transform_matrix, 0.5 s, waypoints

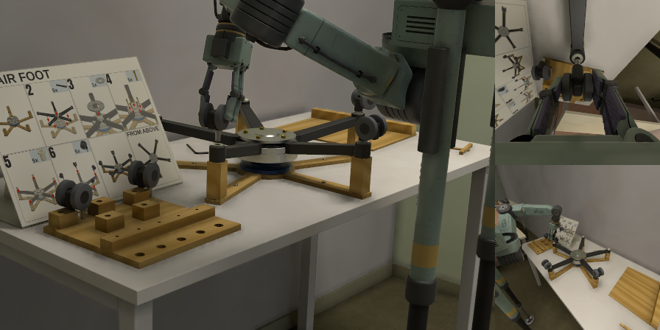R 577 152 193, -11 34 -93, -96 -29 0, 48. Base. Camera -487 1323 513, 62 -74 -26, -76 -65 3
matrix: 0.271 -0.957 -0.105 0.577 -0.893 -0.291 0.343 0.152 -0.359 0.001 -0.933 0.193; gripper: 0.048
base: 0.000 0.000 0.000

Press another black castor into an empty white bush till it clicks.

matrix: 0.267 -0.959 -0.099 0.577 -0.895 -0.285 0.342 0.152 -0.356 -0.003 -0.934 0.180; gripper: 0.039
